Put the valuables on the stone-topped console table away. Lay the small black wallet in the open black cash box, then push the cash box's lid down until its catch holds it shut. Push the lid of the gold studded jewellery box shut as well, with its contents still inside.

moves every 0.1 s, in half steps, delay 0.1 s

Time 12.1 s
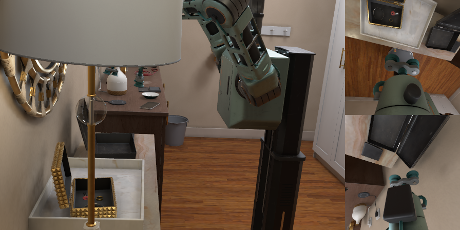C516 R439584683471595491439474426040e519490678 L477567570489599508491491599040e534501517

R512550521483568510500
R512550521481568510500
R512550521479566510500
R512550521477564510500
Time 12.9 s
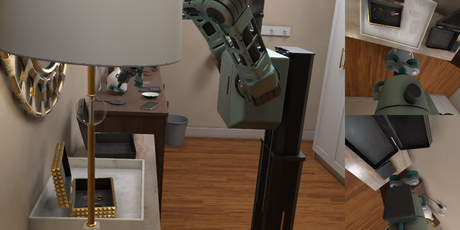C516 R444607693452587499415453522040e511494685 L477567570489599508491490599040e534501517

R514558524474566501500
R515566528476566496500
R517576530477564488500
R517582532478562480500
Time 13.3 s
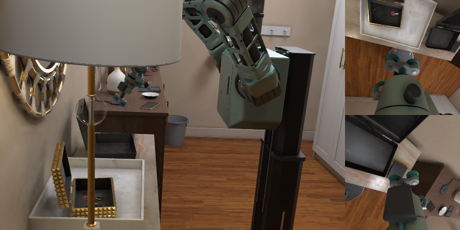C516 R447620698455589506435463566040e503502689 L477567570489599509491490599040e534501517

R518586536478562476500
R518584536478562476500
R519582534478560476500
R517578534480558478500
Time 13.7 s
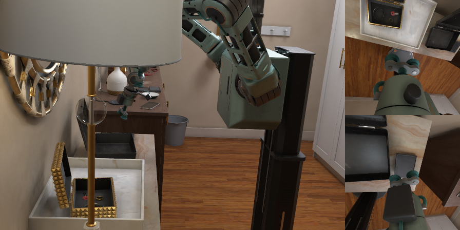C516 R450636705471596507462482591040e495511694 L477567570489599509491490599040e534501517

R515566530484548480500
R512552521488538485500
R509530511491522491500
R504512504496510496500
